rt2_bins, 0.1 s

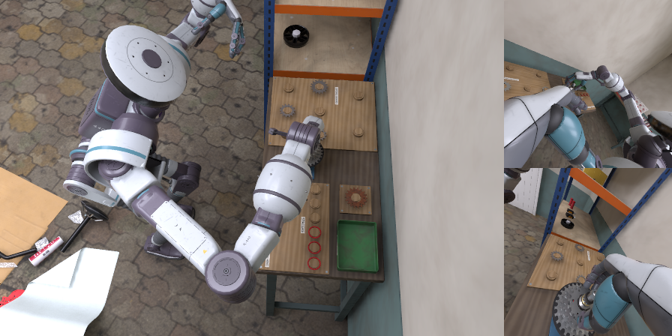R 641 33 950, 0 1 -100, 34 94 1, 51, tips 21 22 153, 34 91 154, 9 95 155. L 296 269 1151, -40 -86 -32, -92 35 20, 119, tips 21 14 152, 30 -130 154, 6 -130 154. Base. Camera 604 -827 2341, -9 47 -88, 99 14 -2

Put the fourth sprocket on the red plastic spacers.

0 128 129 124 128 128 128 178 128 128 128 128 128 128 128 128 128 128 128 128 128 128 128 0 128 128 128 128 128 128 128 128 128 128 128 128
